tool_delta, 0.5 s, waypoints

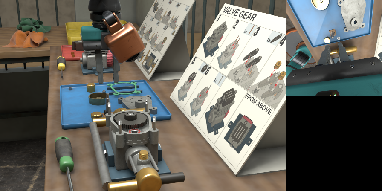R -83 260 830, 0 100 -1, 98 0 20, 24. Camera 373, 0 35 94, 100 0 0

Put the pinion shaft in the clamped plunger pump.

R516498514500501500500
